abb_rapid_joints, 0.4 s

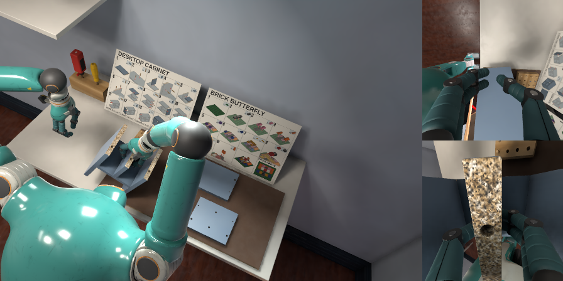R joints 156 31 -138 117 29 22 -94, 343 72 220, -6 51 -86, 9 -86 -51, 9, tips 0 -12 144, 12 14 145, -12 14 146. L joints 148 96 -112 132 -60 87 59, 306 272 308, 1 1 -100, 100 1 1, 12, tips 0 16 145, 12 -14 147, -12 -14 146. Torso joints 469. Base. Camera -193 -351 1284, 58 14 -80, 41 -90 13
T_ROB_R: MoveAbsJ [155.7,30.7,-138.0,117.4,29.0,21.9,-93.6], vmax, fine, tool0;
T_ROB_R: g_MoveTo 9.4;
T_ROB_R: Set_thumb [0.0,-12.2,143.9];
T_ROB_R: Set_index [11.5,14.4,145.4];
T_ROB_R: Set_middle [-11.5,14.2,145.7];
T_ROB_L: MoveAbsJ [147.9,95.9,-112.5,132.1,-59.6,87.4,58.9], vmax, fine, tool0;
T_ROB_L: g_MoveTo 12.4;
T_ROB_L: Set_thumb [0.0,15.5,145.2];
T_ROB_L: Set_index [11.5,-13.9,146.7];
T_ROB_L: Set_middle [-11.5,-13.9,146.5];
Set_torso [469.2];
Set_base [0.0,0.0,0.0];

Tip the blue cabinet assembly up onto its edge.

T_ROB_R: MoveAbsJ [159.8,24.2,-139.6,108.6,8.8,36.1,-82.1], vmax, fine, tool0;
T_ROB_R: g_MoveTo 0.0;
T_ROB_R: Set_thumb [0.0,15.9,126.1];
T_ROB_R: Set_index [11.5,-11.3,133.1];
T_ROB_R: Set_middle [-11.5,-13.4,131.6];
T_ROB_L: MoveAbsJ [147.7,95.9,-112.5,132.2,-59.7,87.2,58.9], vmax, fine, tool0;
T_ROB_L: g_MoveTo 12.1;
T_ROB_L: Set_thumb [0.0,15.2,144.7];
T_ROB_L: Set_index [11.5,-14.2,146.3];
T_ROB_L: Set_middle [-11.5,-14.3,146.3];
Set_base [0.2,0.0,0.0];
